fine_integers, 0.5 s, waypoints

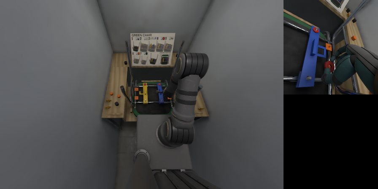R 395 -55 162, -9 7 -99, 86 -50 -11, 12, tips 14 22 91, 15 56 92, 5 37 55. Base. Head 0 62. Camera 4 159 913, 47 0 -88, 0 -100 0
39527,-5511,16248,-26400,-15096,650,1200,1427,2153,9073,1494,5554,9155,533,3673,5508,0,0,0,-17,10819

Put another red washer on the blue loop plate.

36839,-2581,13037,-26325,-14938,211,0,1441,2298,8943,1501,5211,9021,530,3671,5574,-87,1,0,-20,10819
